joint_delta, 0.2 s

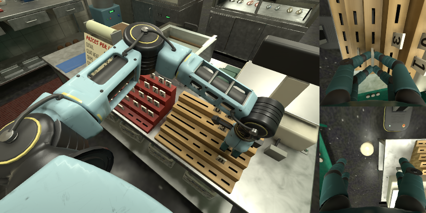R joints 10 118 2 106 -60 95 105, 376 -427 339, 0 0 -100, 0 100 0, 112, tips 19 -66 131, 19 66 131, -19 66 131, -19 -66 131. L joints 98 16 -105 104 -98 75 90, 435 -8 130, 20 1 -98, 98 1 20, 0, tips 19 8 130, 19 -9 131, -19 -5 130, -19 6 130. Torso joints 803. Base. Head 39 50. Camera 114 45 599, 50 41 -77, 63 -78 0

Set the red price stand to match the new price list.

R500500500502499499501500 L528613479611501504491501t500488494i500520490m500517490r500483490 T501 B500500500
